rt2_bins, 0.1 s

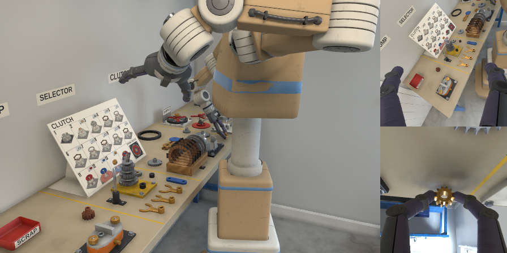R 51 -573 882, -53 11 -84, -20 -98 0, 25, tips 0 -20 146, 0 22 146. L 248 384 1343, 36 -77 -54, -92 -21 -32, 126, tips 0 75 146, 0 -74 147. Base. Camera 122 1136 1511, 6 -94 -32, -100 -6 0

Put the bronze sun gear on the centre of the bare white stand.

0 128 128 131 128 128 128 234 128 128 128 128 128 128 128 128 128 128 128 128 0 128 128 128 128 128 128 128 128 128
